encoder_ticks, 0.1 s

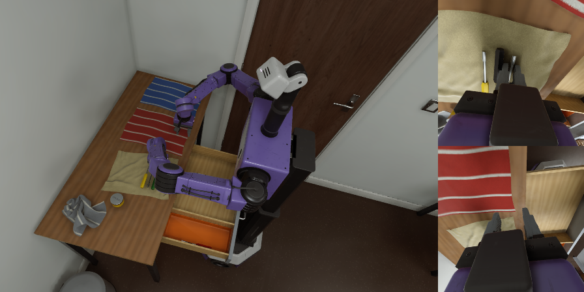R joints 67 50 102 118 38 113 -65, 422 -153 258, 0 -1 -100, -100 -8 0, 48. L joints 94 7 51 78 -60 -62 -4, 501 23 136, 0 0 -100, -100 -7 0, 13. Torso joints 846. Base. Camera 215 655 1365, 1 -58 -82, -97 -21 14
2814,2614,3204,3395,2476,3328,1313,48,3113,2127,2624,2937,1370,1343,2002,13,846,0,0,2048

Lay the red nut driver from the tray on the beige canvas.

2814,2614,3204,3396,2476,3328,1313,48,3121,2129,2626,2944,1375,1339,2003,13,846,0,0,2048
